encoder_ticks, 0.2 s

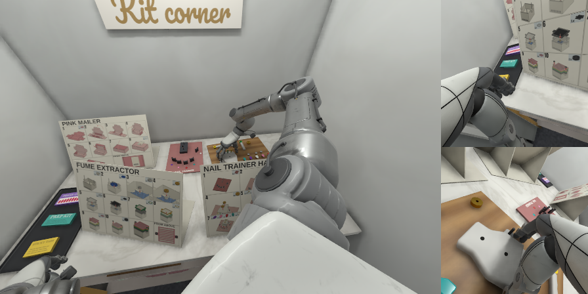R joints 41 91 -77 79 151 -50 -98, 454 -611 29, 0 0 -100, 47 88 0, 104, tips 9 -10 133, 26 112 135, 7 113 136, -11 43 72. L joints 13 9 -33 138 -9 -114 34, 468 134 133, 0 0 -100, -100 0 0, 104, tips 9 10 133, 25 -112 135, 6 -113 135, -11 -113 131. Torso joints 793. Base. Head -53 41. Camera 105 -70 660, 45 -60 -66, -80 -61 0
2517,3084,1176,2950,3762,1481,934,104,9,-10,133,26,112,135,7,113,136,-11,43,72,2197,2151,1668,3622,1950,752,2434,104,9,10,133,25,-112,135,6,-113,135,-11,-113,131,793,0,0,2048,1449,2518

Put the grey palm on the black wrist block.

2517,3084,1175,2952,3762,1483,935,96,10,-3,134,26,104,136,7,108,136,-11,43,72,2197,2151,1668,3622,1950,752,2434,104,9,10,133,25,-112,135,6,-113,135,-11,-113,131,793,0,0,2048,1450,2518
